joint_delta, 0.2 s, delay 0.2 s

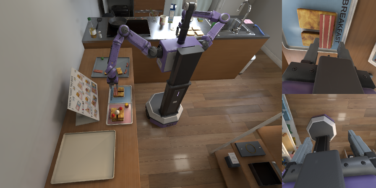R joints 151 53 54 123 -20 -105 91, 378 -191 278, 0 0 -100, 0 -100 0, 94. L joints 139 43 -99 113 81 -63 31, -37 627 77, 0 0 -100, 27 96 0, 49. Torso joints 669. Base. Camera -865 604 1044, 57 -17 -80, -25 -97 2

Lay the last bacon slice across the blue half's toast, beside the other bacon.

R501500500499502499500500 L469445578463462497435500 B500500500
